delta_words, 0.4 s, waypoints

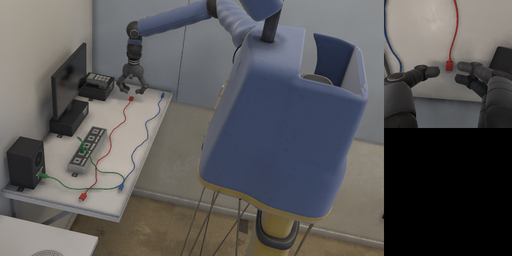R -160 1232 2051, 0 100 5, -99 0 12, 32, tips 0 -28 159, 15 27 160, -15 26 160. Base. Camera 1289, 7 57 82, 99 -13 0

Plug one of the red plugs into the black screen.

R left 1 down 18 near 2 ccw 6 open 1t500500500i500500500m500501500 B500500500
